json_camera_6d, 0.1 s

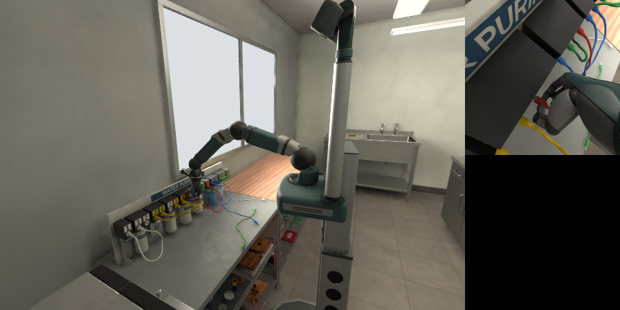R -246 284 1333, -35 90 -26, 50 41 76, 0, tips 18 36 105, 19 57 107, 6 45 63. Base. Camera 768, -4 -97 -25
{"arm": {"position": [-0.246, 0.284, 1.333], "rotation": [-0.793, -0.134, 0.595, 0.502, 0.409, 0.762], "gripper": 0.000, "thumb": [0.018, 0.036, 0.105], "index": [0.019, 0.057, 0.107], "middle": [0.006, 0.045, 0.063]}, "base": [0.000, 0.000, 0.000]}

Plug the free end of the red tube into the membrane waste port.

{"arm": {"position": [-0.251, 0.283, 1.335], "rotation": [-0.792, -0.135, 0.595, 0.503, 0.408, 0.762], "gripper": 0.000, "thumb": [0.021, 0.053, 0.095], "index": [0.023, 0.038, 0.094], "middle": [0.006, 0.044, 0.063]}, "base": [0.000, 0.000, 0.001]}
